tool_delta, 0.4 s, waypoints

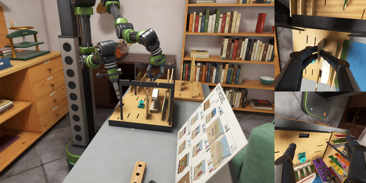R -112 403 1072, 12 83 55, -18 -53 83, 126, tips 0 -75 145, 12 74 146, -12 74 146. L 97 373 1128, -13 98 16, 97 16 -18, 0, tips 0 5 144, 12 -9 146, -12 -9 146. Base. Camera 529, 0 38 93, 100 0 0

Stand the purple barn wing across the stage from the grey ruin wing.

R500500500i500500500m500500500 L499501506500500500500t500477486i500521489m500523488 B500500500
